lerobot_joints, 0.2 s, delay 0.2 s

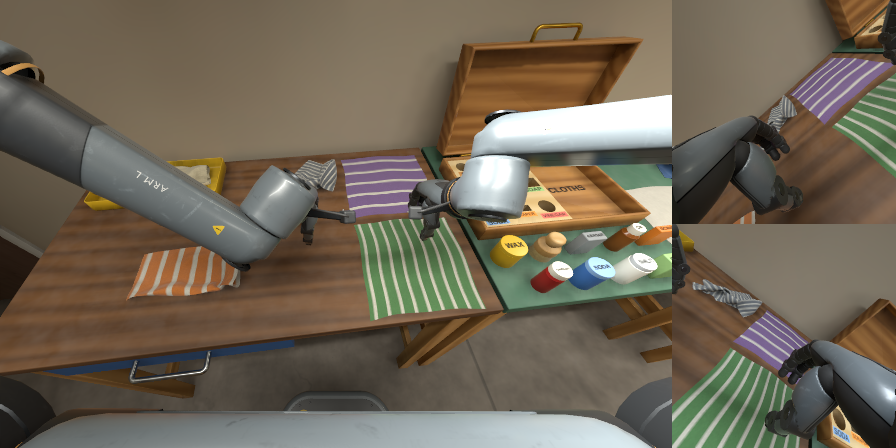R joints 120 85 -125 130 -118 48 -102, 466 -180 988, 1 -1 -100, 100 4 1, 50, tips 17 13 123, 27 80 125, 6 80 124, -16 80 121. L joints 125 55 -133 142 44 -56 128, 459 57 982, 1 0 -100, -100 -3 -1, 50, tips 17 -13 124, 27 -80 125, 6 -80 125, -16 -80 121. Torso joints 667. Base. Head 0 52. Camera 126 -2 1415, 62 0 -79, 0 -100 0
{"right_j1.pos": 120.1, "right_j2.pos": 85.1, "right_j3.pos": -125.0, "right_j4.pos": 130.4, "right_j5.pos": -118.0, "right_j6.pos": 47.5, "right_j7.pos": -102.4, "right_grip.pos": 52, "right_thumb_x.pos": 17.0, "right_thumb_y.pos": 13.3, "right_thumb_z.pos": 123.2, "right_index_x.pos": 26.6, "right_index_y.pos": 80.0, "right_index_z.pos": 124.7, "right_middle_x.pos": 5.6, "right_middle_y.pos": 80.2, "right_middle_z.pos": 124.3, "right_ring_x.pos": -15.6, "right_ring_y.pos": 80.2, "right_ring_z.pos": 121.1, "left_j1.pos": 124.9, "left_j2.pos": 55.2, "left_j3.pos": -132.5, "left_j4.pos": 142.0, "left_j5.pos": 44.3, "left_j6.pos": -55.6, "left_j7.pos": 128.4, "left_grip.pos": 52, "left_thumb_x.pos": 17.1, "left_thumb_y.pos": -13.3, "left_thumb_z.pos": 123.5, "left_index_x.pos": 26.5, "left_index_y.pos": -79.8, "left_index_z.pos": 125.0, "left_middle_x.pos": 5.6, "left_middle_y.pos": -80.2, "left_middle_z.pos": 124.8, "left_ring_x.pos": -15.5, "left_ring_y.pos": -79.9, "left_ring_z.pos": 120.6, "t1.pos": 667.3, "forward.pos": 0.0, "left.pos": 0.0, "turn_left.pos": 0.0, "pan.pos": 0.1, "tilt.pos": 52.0}

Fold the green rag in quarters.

{"right_j1.pos": 112.5, "right_j2.pos": 97.4, "right_j3.pos": -123.4, "right_j4.pos": 130.3, "right_j5.pos": -119.2, "right_j6.pos": 43.1, "right_j7.pos": -116.5, "right_grip.pos": 52, "right_thumb_x.pos": 17.1, "right_thumb_y.pos": 13.2, "right_thumb_z.pos": 123.2, "right_index_x.pos": 26.6, "right_index_y.pos": 79.9, "right_index_z.pos": 124.0, "right_middle_x.pos": 5.6, "right_middle_y.pos": 80.2, "right_middle_z.pos": 124.3, "right_ring_x.pos": -15.7, "right_ring_y.pos": 80.4, "right_ring_z.pos": 121.2, "left_j1.pos": 122.1, "left_j2.pos": 41.0, "left_j3.pos": -123.2, "left_j4.pos": 136.3, "left_j5.pos": 52.2, "left_j6.pos": -60.8, "left_j7.pos": 136.1, "left_grip.pos": 53, "left_thumb_x.pos": 17.1, "left_thumb_y.pos": -13.1, "left_thumb_z.pos": 123.5, "left_index_x.pos": 26.6, "left_index_y.pos": -79.9, "left_index_z.pos": 125.0, "left_middle_x.pos": 5.6, "left_middle_y.pos": -80.5, "left_middle_z.pos": 124.8, "left_ring_x.pos": -15.6, "left_ring_y.pos": -79.9, "left_ring_z.pos": 120.5, "t1.pos": 668.5, "forward.pos": 0.0, "left.pos": 0.0, "turn_left.pos": 0.0, "pan.pos": 0.2, "tilt.pos": 51.9}
